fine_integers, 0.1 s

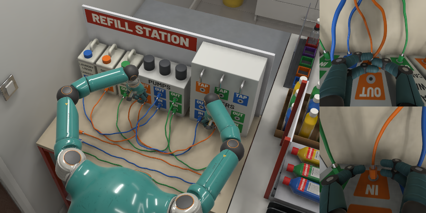R 658 -151 47, 14 -11 -98, -3 99 -11, 30, tips 0 -24 129, 12 23 131, -12 23 130. L 619 246 123, 18 1 -98, 0 100 1, 0, tips 0 6 132, 12 -8 133, -12 5 123. Base. Camera -492 -436 1623, 57 29 -77, 42 -91 -3
65820,-15142,4660,-564,29967,-1630,3009,0,-2394,12939,1151,2330,13067,-1151,2320,13006,61946,24641,12304,-50,29570,92,0,0,609,13162,1151,-777,13338,-1152,530,12266,0,0,0

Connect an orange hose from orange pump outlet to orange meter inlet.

65625,-15096,4960,-596,29986,-1630,2958,0,-2372,12950,1151,2339,13018,-1151,2392,12990,61023,24653,12304,-42,29578,99,0,0,-1492,11230,1151,1560,11742,-1152,914,12229,4,3,2
